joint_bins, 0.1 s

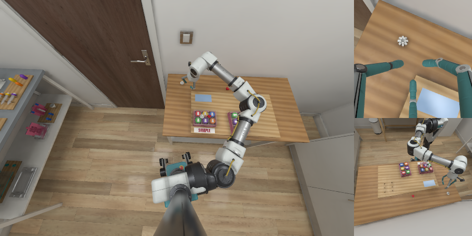R joints 108 47 -90 82 -97 82 -33, 717 -245 107, 36 -2 -93, -35 -93 -12, 46, tips 0 -29 199, 25 15 199, -26 15 199. Torso joints 252. Base. Camera 144 -20 899, 35 -7 -93, -21 -98 0

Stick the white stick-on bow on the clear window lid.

124 125 128 124 126 123 123 67 128 128 128 128 128 128 128 128 128 128 128 128 128
